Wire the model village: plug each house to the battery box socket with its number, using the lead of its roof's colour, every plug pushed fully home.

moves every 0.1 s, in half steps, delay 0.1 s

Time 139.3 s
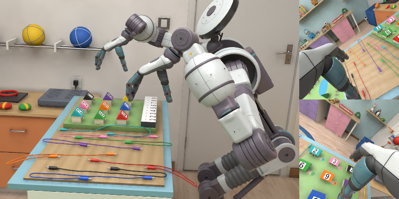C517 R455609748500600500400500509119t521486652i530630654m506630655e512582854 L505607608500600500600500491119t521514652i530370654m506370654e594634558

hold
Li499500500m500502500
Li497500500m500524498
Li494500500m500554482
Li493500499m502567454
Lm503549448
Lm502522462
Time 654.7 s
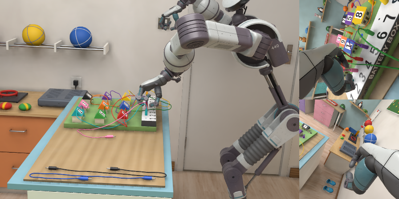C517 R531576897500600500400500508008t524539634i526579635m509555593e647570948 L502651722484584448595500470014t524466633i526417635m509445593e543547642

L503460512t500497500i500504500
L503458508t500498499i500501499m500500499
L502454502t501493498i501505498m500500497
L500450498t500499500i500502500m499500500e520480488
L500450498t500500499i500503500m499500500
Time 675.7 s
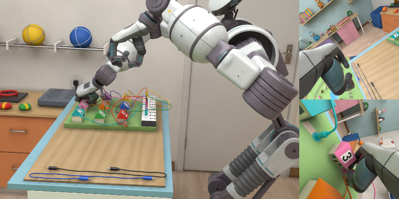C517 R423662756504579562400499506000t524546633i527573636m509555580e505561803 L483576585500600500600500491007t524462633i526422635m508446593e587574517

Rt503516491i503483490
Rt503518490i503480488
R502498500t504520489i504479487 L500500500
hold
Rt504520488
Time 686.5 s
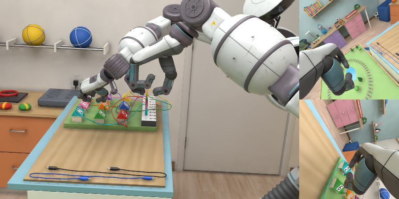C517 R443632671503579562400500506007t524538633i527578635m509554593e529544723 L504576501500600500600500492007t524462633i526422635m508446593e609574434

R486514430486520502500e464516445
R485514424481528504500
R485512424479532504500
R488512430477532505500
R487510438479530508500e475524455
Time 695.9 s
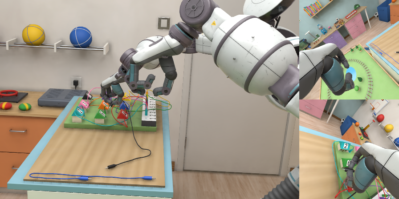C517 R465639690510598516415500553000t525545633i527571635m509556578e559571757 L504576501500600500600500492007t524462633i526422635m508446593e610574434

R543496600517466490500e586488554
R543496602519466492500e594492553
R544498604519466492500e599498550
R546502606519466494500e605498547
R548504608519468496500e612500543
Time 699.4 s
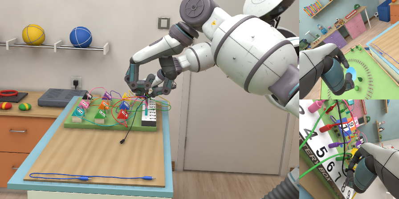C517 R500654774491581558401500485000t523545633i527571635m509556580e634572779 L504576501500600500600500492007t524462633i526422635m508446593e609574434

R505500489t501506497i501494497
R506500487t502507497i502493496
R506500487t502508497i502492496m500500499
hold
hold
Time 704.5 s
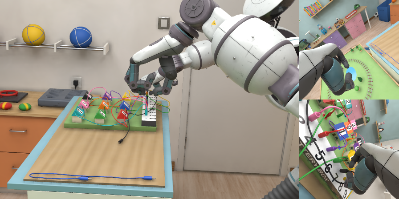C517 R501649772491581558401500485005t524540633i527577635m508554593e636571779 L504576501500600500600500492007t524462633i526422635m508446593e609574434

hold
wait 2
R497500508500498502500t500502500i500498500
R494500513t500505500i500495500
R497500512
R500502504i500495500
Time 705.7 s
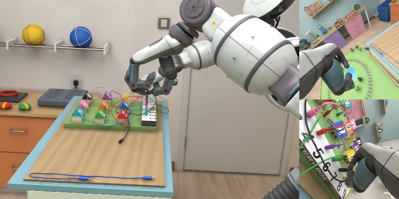C517 R500649773490581558401499484000t524546633i527567636m509554593e636571779 L504576501500600500600500492007t524462633i526422635m508446593e609574434

R502514496t500505500i500501500
R502520496t501503498i501495497m500500499
R504524498t502503498m500500497
R504528500t502503498i501493498m500500496
R506530503t502505498i501493498m500500496
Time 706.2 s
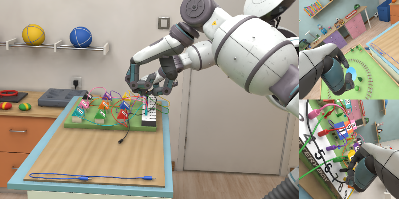C517 R500650772489581558401499484000t523547633i528567635m509554591e636571779 L504576501500600500600500492007t524462633i526422635m508446593e609574434

R505534505m500500497
R505540505t502506498i501492498m500500497
Rt502507497i501492497
Rm500500498
Rt503508497i502491497m500500498
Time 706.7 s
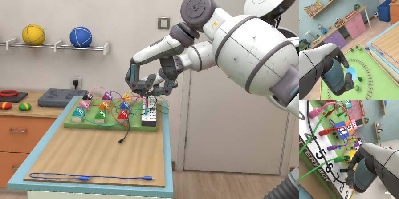C517 R500652772489581558401498484000t522547633i528567634m509554586e636571779 L505576501500600500600500492007t524462633i526422635m508446593e609574434

R505532505
Rt503509496i502490496m500500498
hold
Rt503510495i501489496
hold
Rt504511495m500501499
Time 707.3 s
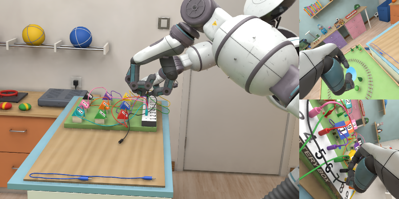C517 R500652772489581557401498484000t522547632i528566633m509555583e636571779 L505576501500600500600500492007t524462633i526422635m508446593e609574434

hold
Rt504513495i502488496m500500498
R505524507t504511496i502490497m500500499
R505510507t503503498i500499500m500500503
R503504506t503493501i498510502m500500508
R504502504t502488502i498515502
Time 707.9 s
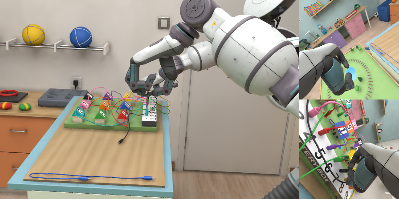C517 R501652772490581557401499484000t523546632i528567633m509555585e636571779 L504576501500600500600500492007t524462633i526422635m508446593e609574434

R502498502t502487502i497516502m500500507
R500488496t501490501i499508501m500500505
R501478490t500493500i499502500
R502468486i500499500
R502458486498502500500t499503500i500497500
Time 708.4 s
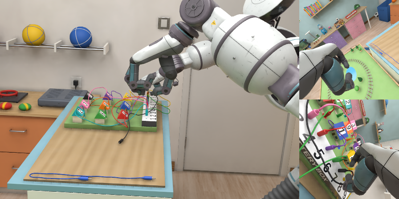C517 R501648771490581558401499484016t524532634i526581635m509555593e637571779 L504576501500600500600500492007t524462633i526422635m508446593e609574434

R498448482494504499500
R494450467490504499500t500505500
R489462440486506496500t500502500
R484478414480510496500t501502498i501496498m500500499
R478490397474514497500t500499500i500499500
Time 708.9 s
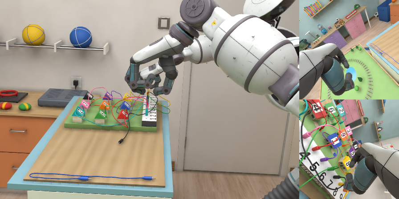C517 R500638759494586550401499489009t524537633i526578635m509555593e633570779 L504576501500600500600500492007t524462633i526422635m508446593e609574434

R476498393470516497500t500501500
R477500391468516498500t500504499i500497499m500499499e432496500
R478502393466516498500t500502500i500501500m500500501e436492499
R480500395464518500500e442492497
R482504397464518502500e448496496
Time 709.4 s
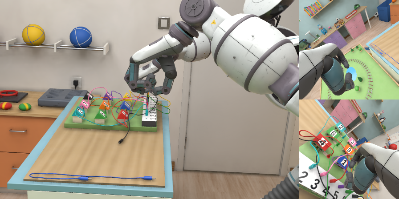C517 R494638731501597524400500503007t524539633i526577635m509555593e617570779 L504576501500600500600500492007t524462633i526422635m508446593e610574434

R481500401463518504500e452494494
R481500403463516504500
R481500403463516504500
R483504401465516506500
R482506399465518508500
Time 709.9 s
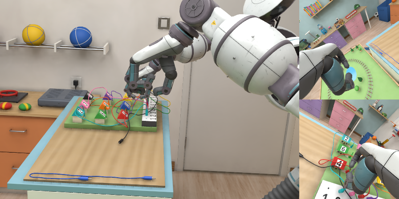C517 R489638704498600493402499519007t524539633i526578635m509555593e605569777 L504576501500600500600500492007t524462633i526422635m508446593e609574434

R482514397465518508500
R480524397465516508500
R482540399467516510500e444520483
R485558404471514511500
R486570416473514509500
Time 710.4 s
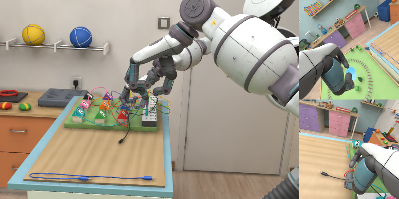C517 R484646677488593467405499533007t524539633i526578635m509555593e591574773 L504576501500600500600500492007t524462633i526422635m508446593e609574434

R490578432477512507500
R490574448483508508500
R494568461491504507500e468540482
R495558473496502504500
R496546479498502502500
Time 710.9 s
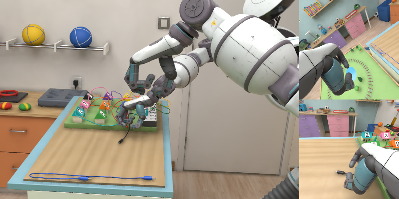C517 R482663664481588456408499538007t524539633i526578635m509555593e581585769 L504576501500600500600500492007t524462633i526422635m508446593e609574434

R497532488
R499516494
hold
R500500500
hold
Rt500501500i500499500
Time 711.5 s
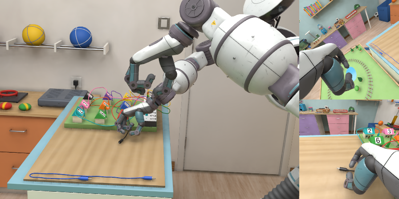C517 R481667662481587455408499539007t524539633i526578635m509555593e579588767 L504576501500600500600500492007t524462633i526422635m508446593e609574434

R491506493m500500499
R480514482t500503499i500497499m500499497
R473524475t500501500i500498500m500499500
R473528475t500501500m499500500
R482528486500502500500t500499501i500500501m500500501e472512483
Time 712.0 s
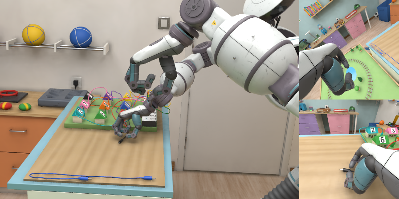C517 R477671658481587455408499539004t524540633i526576635m509554592e574591764 L504576501500600500600500492007t524462633i526422635m508446593e609574434

R493524493t499500500
R498514500t499500500
Rt500501500
Ri500498500
Rt500504500i501495500
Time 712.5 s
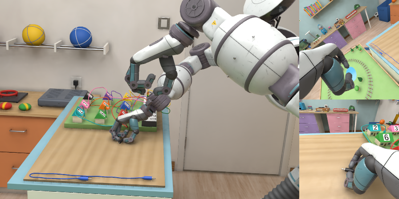C517 R475674657480587455408500540004t524541633i527576636m509554592e572592762 L504576501500600500600500492007t524462633i526422635m508446593e609574434

Rt500504500
Rt500504500i501495500
Rt500499500i500499499
Rt500501499i500498498m500500499
Rt499502499i500497498m500499496
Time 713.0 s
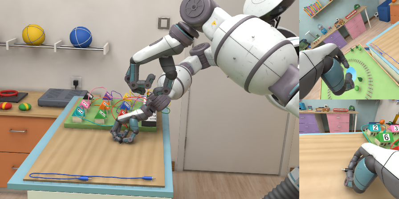C517 R475674657480587455408500540000t525542633i527572635m509554592e571592762 L504576501500600500600500492007t524462633i526422635m508446593e609574434

hold
Rm500500496
Rt500503499m500500496
Rm500500496
Rm500500496
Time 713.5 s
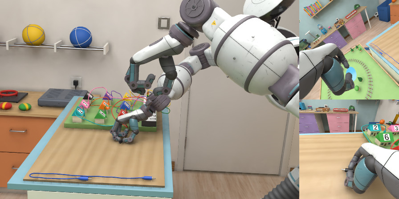C517 R475674657480587455408500540000t525543633i527571635m509554586e571592762 L504576501500600500600500492007t524462633i526422635m508446593e609574434

Rm500500496
hold
Rm500501498
hold
hold
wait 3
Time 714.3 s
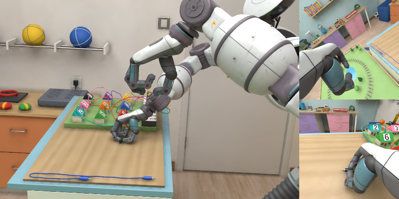C517 R475674657480587456408500540000t525543632i527571635m509555581e571592762 L504576501500600500600500492007t524462633i526422635m508446593e609574434

hold
R502496500t500504499i501496499
R500488500t500506498i501494498m500501499
R500476500m500501498
R500466500t500503499i500497498
R500450500i500498499
R498434500502498498500e499462506
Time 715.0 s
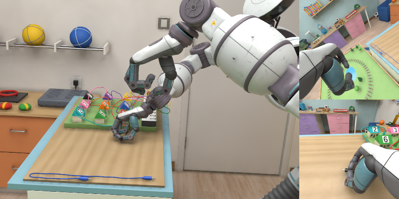C517 R476669657480587456408500540000t524543633i527570635m509556580e572590764 L504576501500600500600500492007t524462633i526422635m508446593e609574434

R498414500504498496500m500500501e499452508
R500402504506498497500e501446508
R505404525508498497500i501496498e520450516
R510416552508498497500t501505498i501495497m500500499e541448525
R517442582509498495500
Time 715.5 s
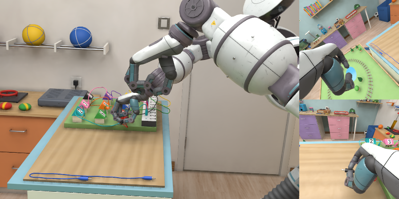C517 R476647660483590460408499538000t524543633i527570635m509556580e576577767 L504576501500600500600500492007t524462633i526422635m508446593e609574434

R518466601509496495500
R517480611511496495500t500504498i500497498m500500499
R513478610513496495500t500502499i500498499
R508470608513498495500t500503499m500500501e572476522
R506464605513498495500m500500501
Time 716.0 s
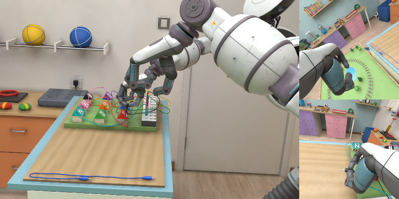C517 R481639686487594468407499536000t524543633i527571635m509556579e597572775 L504576501500600500600500492007t524462633i526422635m508446593e609574434

R512454600513496495500
R523446595513496493500
R534436585515496494500
R544428572515496494500t501503499i501497499
R551424562515496494500t501504498i501496498
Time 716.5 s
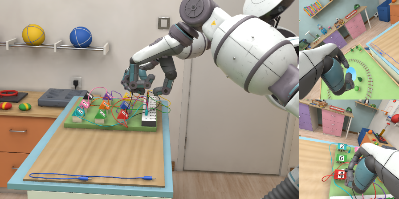C517 R486626710492597478406500533000t524544633i527571635m509556580e614568778 L504576501500600500600500492007t524462633i526422635m508446593e609574434

R554422559517496494500i501495498
R556422559517496494500t501505498m500500499
R556422559517496494500t501506497i501494497
R558422559517496494500t501507497i501494497
R556422559517496494500
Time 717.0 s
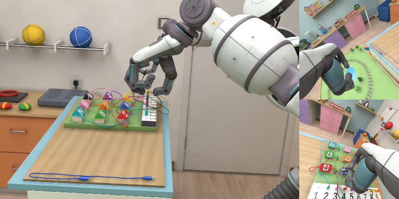C517 R501606726497600491404499530000t524544633i527570635m509556579e630568779 L504576501500600500600500492007t524462633i526422635m508446593e609574434

R556422559517496494500t501508497i501493497
R550426556515496494500
R532452536511498495500
R513482514
hold
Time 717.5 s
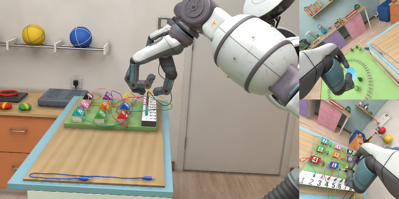C517 R513590739500600503404500527000t524544633i527570635m509556579e638568779 L504576501500600500600500492007t524462633i526422635m508446593e609574434

R496500500t501505498i501495498
Rt501503499i501497499
Rm500500501
hold
hold
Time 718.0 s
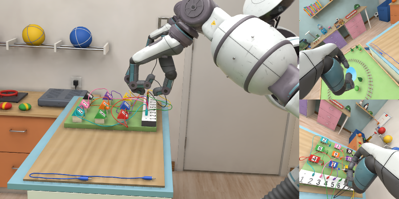C517 R512590739501600503404500527000t525544633i528570636m509556579e637568779 L504576501500600500600500492007t524462633i526422635m508446593e609574434

hold
R502480534506498499500
R500464568512498497500
R473480579517496496500t500504498m500500501
R438516569517496496500t500505498i500496498m499500500
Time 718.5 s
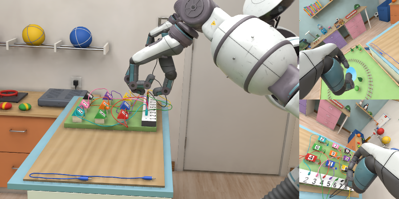C517 R512586748502600508403500526000t525544633i528570636m509556580e637567779 L504576501500600500600500492007t524462633i526422635m508446593e609574434

R413542556517496496500i500495497m500500499
R406550549517496496500t501506497i501494497
R406552543519496496500t501507497i501493497e426490497 Le500500498
R408552544518496498500t501508496i501493496e424490495
R408550544518496498500e426490493 Le500500498
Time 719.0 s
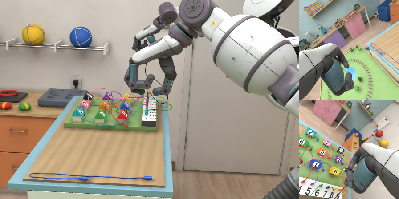C517 R491596762506597522403501522000t525544633i527570636m509556579e619565779 L504576501500600500600500492007t524462633i526422635m508446593e609574434

R408554544516496498500e426494491
R406552543516496500500e425496489
R406552543516496500500e425498485
R406554543516496500500e421502483
R406550543516496500500e424500481
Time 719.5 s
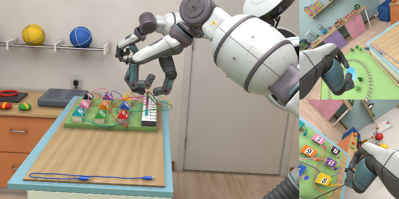C517 R468608774508594535402501520000t525544633i527570636m509556579e600564776 L504576501500600500600500492007t524462633i526422635m508446593e609574434

R408552544516496500500
R408550544514496500500
R406552543514496500500
R406552545512496499500
R406554543512496501500
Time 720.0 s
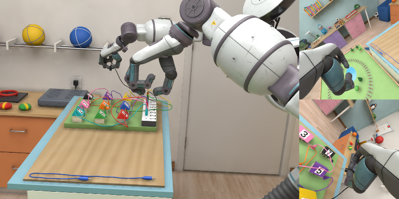C517 R445621786509589545401501517000t525544633i527570636m509556579e578566768 L504576501500600500600500492007t524462633i526422635m508446593e609574434

R410556544512496501500e415514454
R419568537512496501500
R432576530510496501500
R457596519508498501500
R475592511506498503500
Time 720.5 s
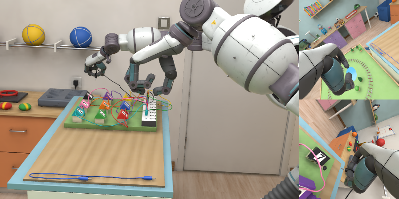C517 R426637796509585552401501515000t525544633i527570636m509556579e559573757 L504576501500600500600500492007t524462633i526422635m508446593e610573434

R491584505504498502500
R498572502e491524491
R502554498e493514495
R500540498t500505498i501495497e495512495
R498520498t500503498i501497498e498512498
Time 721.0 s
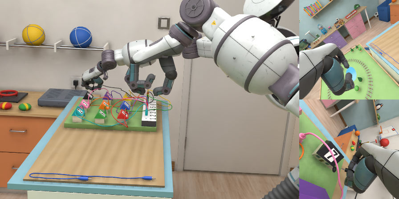C517 R424655797508584554401500514000t525544633i527570636m509556579e556579754 L504576501500600500600500492007t524462633i526422635m508446593e609574434

hold
Rm500500501
Rt500503499
hold
R502508498
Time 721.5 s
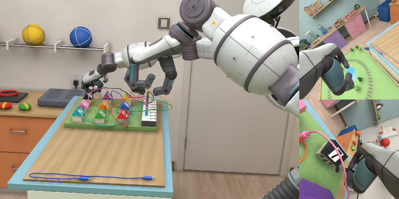C517 R423656797507584554401500514000t525544633i527570636m509556580e556580754 L504576501500600500600500492007t524462633i526422635m508446593e609574434

R502518498
R502524500
R500522504
R497516508
R495510509
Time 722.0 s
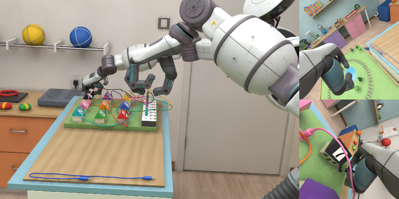C517 R424661797507584554401500514000t525544633i527570636m509556580e555582753 L504576501500600500600500492007t524462633i526422635m508446593e609574434

R495506505
R498508502
R500506498
R502504496
R501500492
